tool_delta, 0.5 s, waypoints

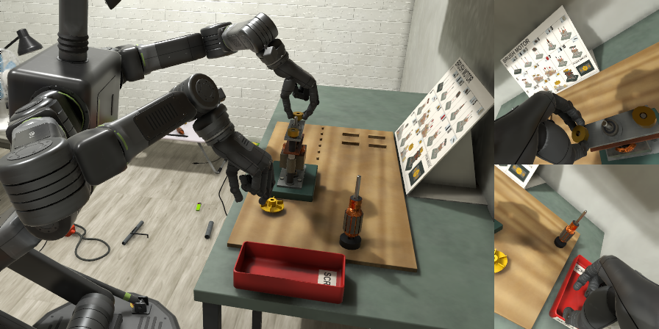R 16 466 805, 0 100 0, 98 0 -20, 17, tips 15 24 124, 15 69 125, 7 43 74, -10 40 66, -21 39 60. L 136 417 1139, 0 100 0, -100 0 -6, 20, tips 15 -28 124, 23 -62 125, 6 -63 125, -10 -40 61, -21 -40 55. Base. Camera 601, 1 44 90, 100 -2 0

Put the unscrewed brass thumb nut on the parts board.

R500500500500500500499t500500500i500500500m500500500r500500499l500500500 L500499494500500500485t500489497i500505499m499507497r500499496l500499497 B500500500
